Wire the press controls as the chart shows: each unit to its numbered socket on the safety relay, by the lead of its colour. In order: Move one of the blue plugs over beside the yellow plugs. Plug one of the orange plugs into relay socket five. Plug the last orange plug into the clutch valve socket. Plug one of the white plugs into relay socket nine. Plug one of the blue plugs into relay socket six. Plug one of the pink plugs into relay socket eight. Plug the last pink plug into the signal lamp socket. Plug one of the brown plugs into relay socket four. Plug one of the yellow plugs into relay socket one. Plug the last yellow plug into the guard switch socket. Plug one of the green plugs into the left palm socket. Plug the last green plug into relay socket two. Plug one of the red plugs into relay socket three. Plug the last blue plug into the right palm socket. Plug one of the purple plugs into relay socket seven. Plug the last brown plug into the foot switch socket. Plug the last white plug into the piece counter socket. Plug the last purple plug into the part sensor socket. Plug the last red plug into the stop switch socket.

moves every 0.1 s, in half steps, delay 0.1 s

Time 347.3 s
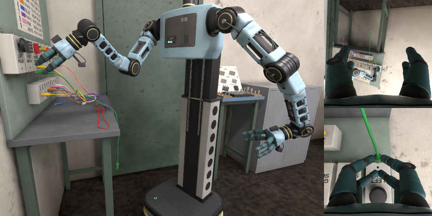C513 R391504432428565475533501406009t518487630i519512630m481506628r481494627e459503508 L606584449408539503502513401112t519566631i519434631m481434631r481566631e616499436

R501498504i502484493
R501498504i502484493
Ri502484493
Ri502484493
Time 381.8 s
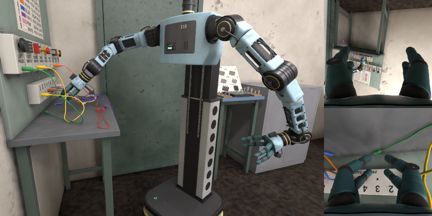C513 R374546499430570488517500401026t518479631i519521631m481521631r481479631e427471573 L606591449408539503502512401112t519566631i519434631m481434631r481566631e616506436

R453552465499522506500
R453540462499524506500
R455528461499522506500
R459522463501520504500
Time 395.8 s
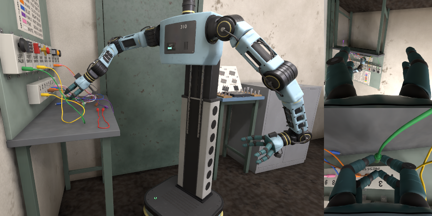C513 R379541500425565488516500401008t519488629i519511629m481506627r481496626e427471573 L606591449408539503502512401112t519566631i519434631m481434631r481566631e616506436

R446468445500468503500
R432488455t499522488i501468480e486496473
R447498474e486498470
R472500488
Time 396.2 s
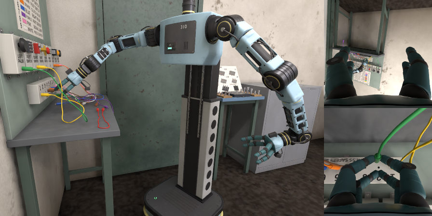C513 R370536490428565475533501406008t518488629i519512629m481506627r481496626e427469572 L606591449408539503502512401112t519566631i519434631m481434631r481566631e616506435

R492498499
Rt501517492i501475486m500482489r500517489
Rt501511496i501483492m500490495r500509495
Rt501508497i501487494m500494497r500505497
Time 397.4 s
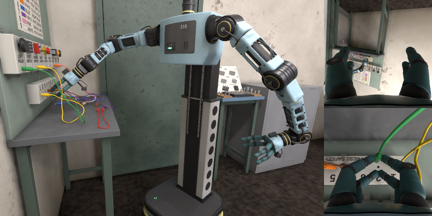C513 R368536489428564475533501406009t519488629i519513630m481506627r481495627e426469570 L606591449408539503502513401112t519566631i519434631m481434631r481566631e616506436

R496492498498490504500i502484493
R485482493497478510500i502484493
R480480492497476510500i502484493
R478486493t500511495i502482491m500490495r500510495
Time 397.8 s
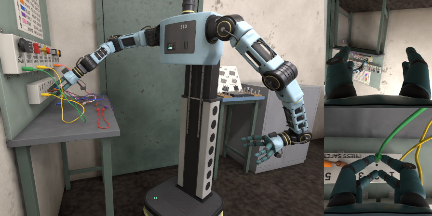C513 R366534488428562469540501409009t519488629i519513630m481506627r481495627e426468571 L606591449408539503502513401112t519566631i519434631m481434631r481566631e616506436

R484494494t500510496i502484493m500492496r500508496
R490498497i502484493
Ri502484493
Ri502484493
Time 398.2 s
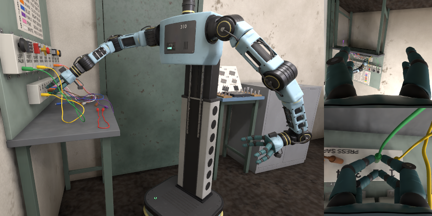C513 R363533487429561465544501410009t519488630i519513630m481506627r481495627e427468572 L606591449408539503502513401112t519566631i519434631m481434631r481566631e616506436

Ri502484493
Ri502484493
R498498501i502484493
R494498499i502484493
R489498498i502484493
R486498498i502484493
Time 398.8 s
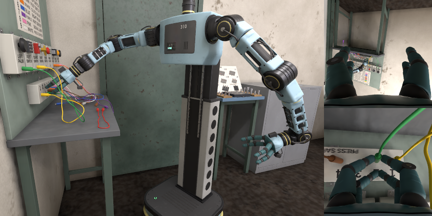C513 R363533487428561465544501410009t519488630i519513630m481506627r481495627e426468572 L606591449408539503502513401112t519566631i519434631m481434631r481566631e616506436

R490500497497500507500i502484493
R497500500494500516500i503484493
R502500503492500520500i503484493
R502498503492500520500i503484493
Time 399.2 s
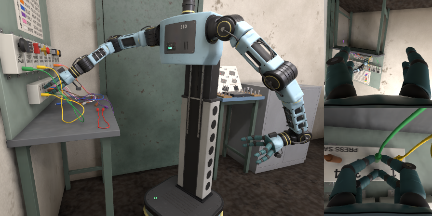C513 R361533486425556464544502410009t519488629i519513630m481506627r481495627e426469571 L606591449408539503502513401112t519566631i519434631m481434631r481566631e616506436

R501498502495500513500i503484493
Ri503484493
R494498499i503484493
R488498496t499512495i503480491m500488494r500512494
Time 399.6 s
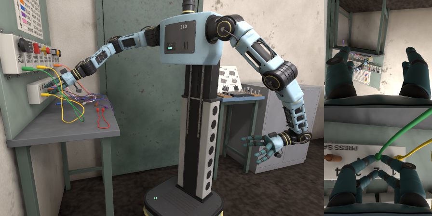C513 R361533487421549463544502410009t519488629i519513630m481506627r481495627e427470571 L606591449408539503502512401112t519566631i519434631m481434631r481566631e616506436

R488498496t499515494i503476488m500484492r500515492
Rt499517492i503473485m500481489r500519489
Rt500519490i503470482m500478486r500521486
Rt500521488i503467479m500475483r500524483
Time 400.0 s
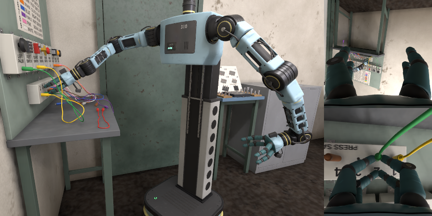C513 R360533486422550463544502410008t518488629i519512630m481506627r481495627e426470571 L606591449408539503502512401112t519566631i519434631m481434631r481566631e616506436

Rt500522488i502466477m500474482r500525482
Rt500521489i502467479m500475483r500524483
R494498499498498501500t500510496i501483492m500487493r500512493
R498500501496498501500t500499500i500501500m500501500r500499500
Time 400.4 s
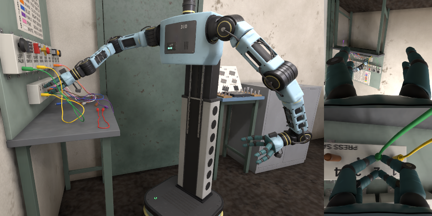C513 R360532486422550463544502410007t519489629i519512630m481506627r481496627e426470571 L606591449408539503502512401112t519566631i519434631m481434631r481566631e616506436

R500500503494498499500t500497500i500502500m500503500r500498500
Ri500503500m500503500r500498500
R501502502497504502500i500501500
R504504502496510508500t500499500r500499500
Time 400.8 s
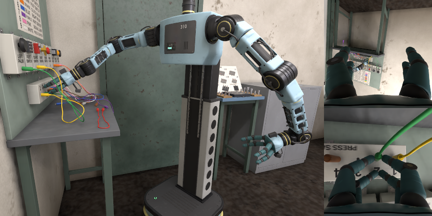C513 R360533487422549461544500410014t519486629i519516630m481509628r481493627e427470572 L606591449408539503502512401112t519566631i519434631m481434631r481566631e616506436

R506506501496516512500t500501500
R507506500495518513500t500501500
R506506501495516511500
hold
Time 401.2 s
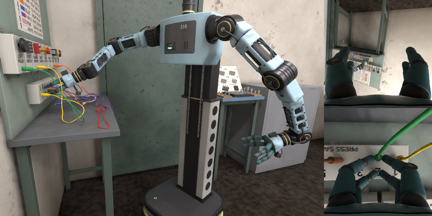C513 R361533487416542467537500407014t519486629i519516630m481509627r481492627e426473569 L606591449408539503502513401112t519566631i519434631m481434631r481566631e616506436

hold
hold
R501500502500500503500t500497501i500502501m500504502r500496502
R503500500497500507500t500496502m500502504r500497504
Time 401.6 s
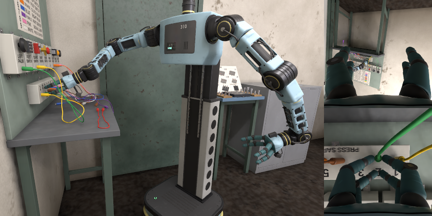C513 R361534487414541469534500406014t519486629i519516630m481509627r481492627e426474568 L606591449408539503502512401112t519566631i519434631m481434631r481566631e616506436

R503500500497500510500i500502501
R503500500497500510500m500500502
Rt500505499i500492498m500495498r500505498
Rt500516494i500476490m500479489r500521489
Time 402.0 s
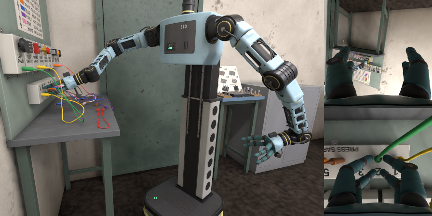C513 R361534487412536468534500406019t519482631i519517631m481511631r481489631e426475568 L606591449408539503502513401112t519566631i519434631m481434631r481566631e616506436

R501498502t500505500i500496500m500499500r500500501
R501496502t500502500i500497499m500498500r500502500
R500494503t500511495i500482492m500485492r500515492
R494494499498500501500t500521488i500468480m500471480r500529479
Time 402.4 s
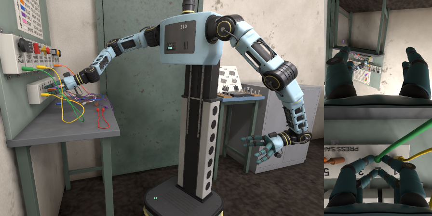C513 R361534487412535468534500406011t519486631i519513631m481507630r481493630e426475568 L606591449408539503502513401112t519566631i519434631m481434631r481566631e616506436

R489496498500500503500t500522488i500467479m500470479r500530479
R485496496i500467479
R482496495t500522489i500465477m500469478r500531478
R479498495498500501500t500522488i500465476m500469477r500531477
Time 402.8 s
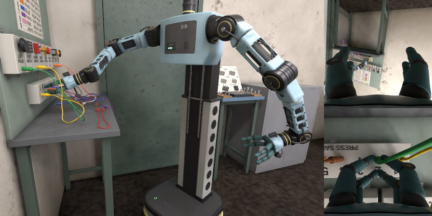C513 R361533487412535468534500406008t519488629i519512630m481505629r481495629e426475568 L606591449408539503502512401112t519566631i519434631m481434631r481566631e616506436

R477500495
hold
hold
R486498498
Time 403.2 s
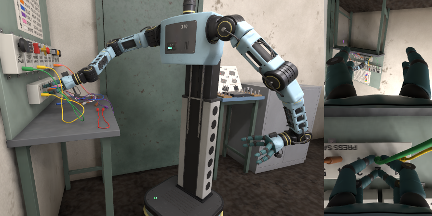C513 R359533486412535468534500406007t519488629i519512630m481505629r481496629e426475567 L606591449408539503502512401112t519566631i519434631m481434631r481566631e616506436

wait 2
R496498501
R505496504
R506496505
R505496504
hold
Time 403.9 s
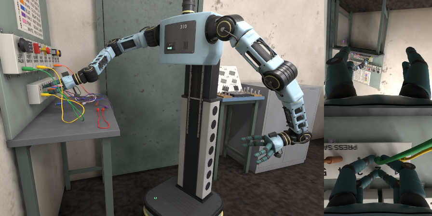C513 R360533486412535468534500406008t519488629i519512630m481505629r481495629e426475568 L606591449408539503502513401112t519566631i519434631m481434631r481566631e616506436

hold
Rt500512495i500480490m500483490r500517490
Rt500501500i500499500m500501500r500501500
R501496502t500498500i500502500m500502500r500498500
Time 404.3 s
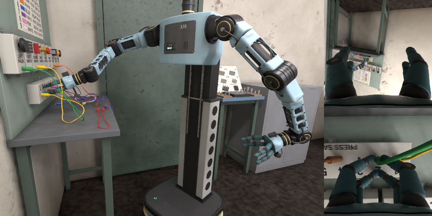C513 R360533486412534468534500406008t519488629i519512630m481505629r481495629e426475568 L606591449408539503502513401112t519566631i519434631m481434631r481566631e616506436

R501498502t500496500i500504500m500504500r500496500
Rt500493500i500506499m500510500r500489500
Rt500491501i500507500m500511501r500488501
Rt500495501i500505500m500510501r500489501
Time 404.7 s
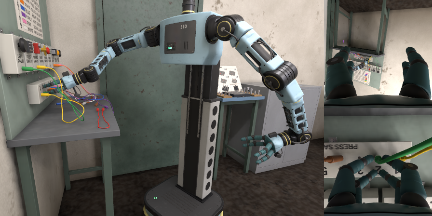C513 R360533486412534468534500406019t519482630i519518630m481512629r481489629e426475568 L606591449408539503502513401112t519566631i519434631m481434631r481566631e616506436

Ri500502501m500506501r500493501
Rm500504501r500496501
hold
hold
hold
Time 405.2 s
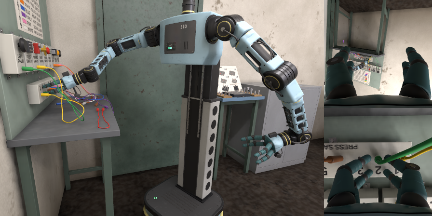C513 R360533486412534468534500406026t519479631i519521631m481520631r481480631e426475568 L606591449408539503502513401112t519566631i519434631m481434631r481566631e616506436

R511494505503500493500
R525488512508500480500
R542478517513500466500
R554470521514500458500
R566456524516500457500
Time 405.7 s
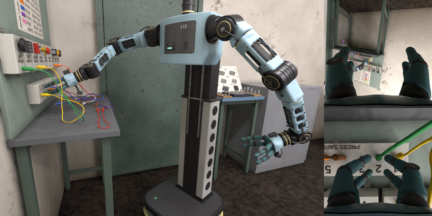C513 R363531488415544470534500406026t519479631i519521631m481521631r481480631e427472571 L606591449408539503502513401112t519566631i519434631m481434631r481566631e616506436

R578440528516500457500
R573442524512500465500
R548462515507500478500
hold
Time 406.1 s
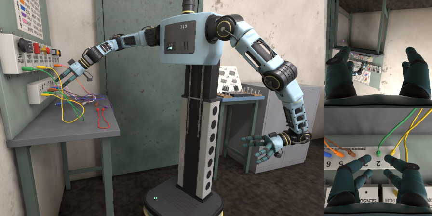C513 R376523492429566475534500406026t519479631i519521631m481521631r481480631e430465579 L606591449408539503502512401112t519566631i519434631m481434631r481566631e616506436

hold
hold
hold
hold
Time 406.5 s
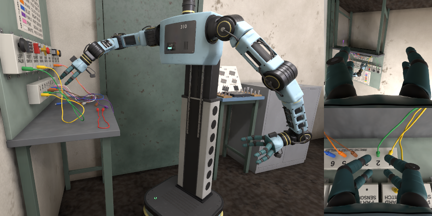C513 R379521493432569475534500406026t519479631i519521631m481521631r481480631e430465580 L606591449408539503502513401112t519566631i519434631m481434631r481566631e616506436

R525504512499528496500
R549510521499556491500e479506463
R567514529498574487500e473508448
R570514529498580487500e471510435
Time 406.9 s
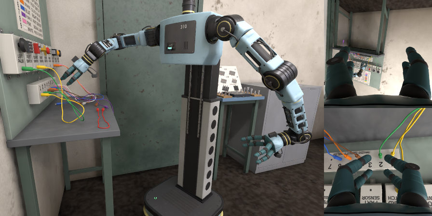C513 R382522495431571485520499402026t519479631i519521631m481521631r481479631e429465577 L606591449408539503502512401112t519566631i519434631m481434631r481566631e616506436

R568514530499582488500
R564514531501582487500
R559516532500582486500
R554520531498582487500
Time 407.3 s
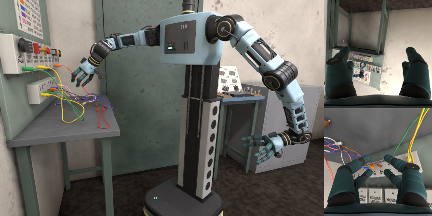C513 R394525501437576516472497404026t519479631i519521631m481521631r481479631e424467567 L606591449408539503502513401112t519566631i519434631m481434631r481566631e616506436

R545536539496582488500
R538552547495582489500
R538564547491582491500
R540574540490578493500
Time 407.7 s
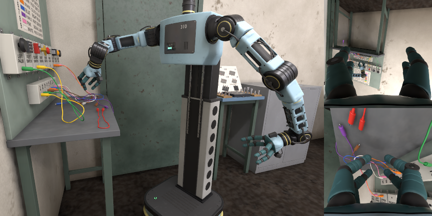C513 R403531508458581541429499430026t519479631i519521631m481521631r481479631e423471560 L606591449408539503502513401112t519566631i519434631m481434631r481566631e616506436

R538590530491562494500e504524495
R529600521494540495500
R518574512496520498500
R509538506
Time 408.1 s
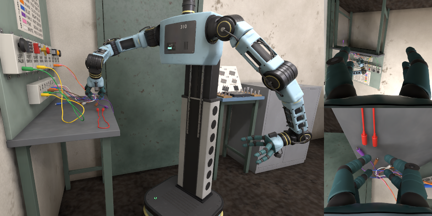C513 R410546514479584550407499463026t519479631i519521631m481521631r481479631e424476559 L606591449408539503502512401112t519566631i519434631m481434631r481566631e616506436

hold
hold
R501500502500500500500
hold
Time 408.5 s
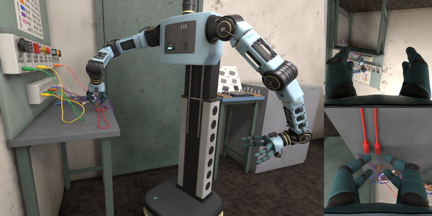C513 R411551514481585550406499466026t519479631i519521631m481521631r481479631e424478559 L606591449408539503502513401112t519566631i519434631m481434631r481566631e616506435

hold
R495510503513498505500
R491522504529496509500
R491532504539496514500
R491532504539496514500
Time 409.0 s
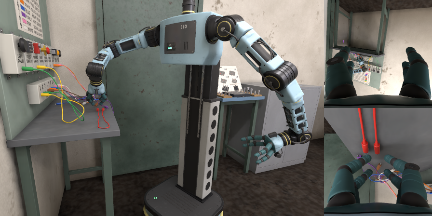C513 R410553515479580556406500465026t519479631i519521631m481521631r481479631e424480555 L606591449408539503502512401112t519566631i519434631m481434631r481566631e616506436

R494524502527496510500
R497518502
R500514503
R501512504
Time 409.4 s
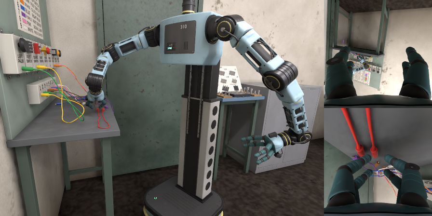C513 R409557515474567569407501464026t519479631i519521631m481521631r481479631e425485546 L606591449408539503502513401112t519566631i519434631m481434631r481566631e616506435

R502512503
R504512502
R504512502
R504512502
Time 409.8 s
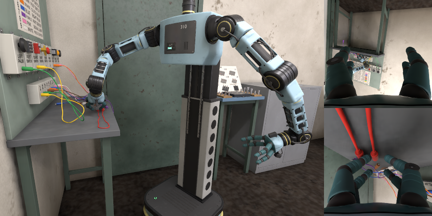C513 R409560516473567569407500463025t519479631i519521631m481521631r481479631e425486545 L606591449408539503502513401112t519566631i519434631m481434631r481566631e616506436

Rt499499501
hold
hold
R501506504501500502500
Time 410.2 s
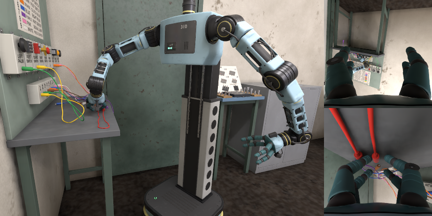C513 R409560516473568569407501463024t518481630i519521631m481521631r481479631e425486545 L606591449408539503502513401112t519566631i519434631m481434631r481566631e616506436

R501506504t501497501
Rt501503501i500494500m500495500r500506500
R502502503t501504500i500490500m500490500r500510500
R505498504t501504500i500495500r500507500
R505498504t501505500i500495500m500496500r500505500
